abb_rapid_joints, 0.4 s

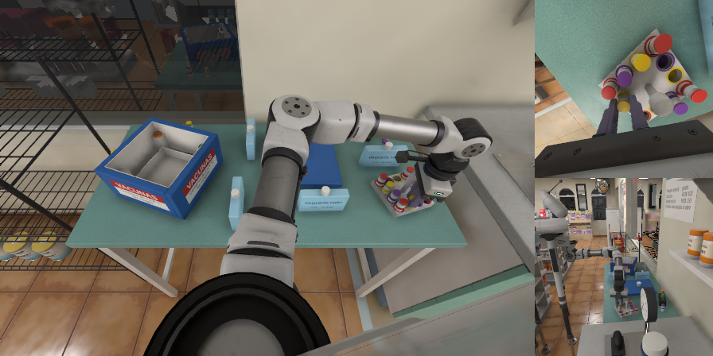R joints 20 94 97 90 85 83 9, 475 -507 51, -1 0 -100, 88 -48 -1, 20. Torso joints 614. Base. Head -16 52. Camera 242 -20 599, 60 -17 -79, -27 -96 0
MoveAbsJ [20.4,94.1,97.2,89.8,85.4,82.5,9.1], vmax, fine, tool0;
g_MoveTo 19.9;
Set_torso [614.5];
Set_base [0.0,0.0,0.0];
Set_head [-15.7,51.8];

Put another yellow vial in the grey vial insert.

MoveAbsJ [20.4,94.0,97.3,89.8,85.5,82.5,9.1], vmax, fine, tool0;
g_MoveTo 30.9;
